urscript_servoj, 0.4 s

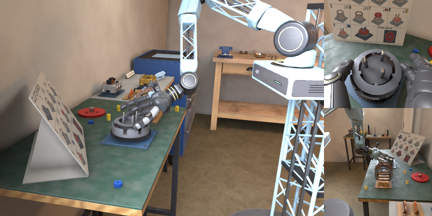R joints 44 64 35 134 -18 -56 51, 693 4 930, 84 24 -49, 27 -96 -1, 128, tips 0 -79 176, 30 94 176, 0 72 179, -30 95 177. Torso joints 628. Base. Camera 664 1191 1353, -7 -95 -30, -100 6 3
servoj([0.7605, 1.1089, 0.6114, 2.3428, -0.3085, -0.9765, 0.8988])
rq_move(41)
set_thumb([0.000, -0.079, 0.176])
set_index([0.030, 0.094, 0.176])
set_middle([0.000, 0.072, 0.179])
set_ring([-0.030, 0.095, 0.177])
set_torso([0.628])
set_base([0.000, 0.000, 0.0000])

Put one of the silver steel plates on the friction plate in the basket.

rq_move(37)
set_thumb([0.000, -0.080, 0.176])
set_middle([0.000, 0.073, 0.179])
set_ring([-0.030, 0.094, 0.177])
set_base([0.000, 0.000, 0.0003])
